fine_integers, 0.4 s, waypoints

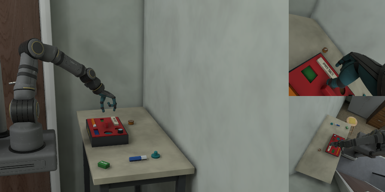R 447 275 119, 0 -2 -100, 99 10 0, 28, tips 12 12 105, 12 67 105, 5 37 62. Base. Camera 176 -1486 703, 24 93 -28, 97 -25 1
44694,27538,11938,20977,23191,-184,2757,1249,1198,10451,1249,6733,10509,474,3697,6225,0,0,0

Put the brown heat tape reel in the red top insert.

56290,34764,8489,19432,24691,22,2780,1257,1173,10452,1245,6681,10509,471,3699,6237,-1,-1,-1
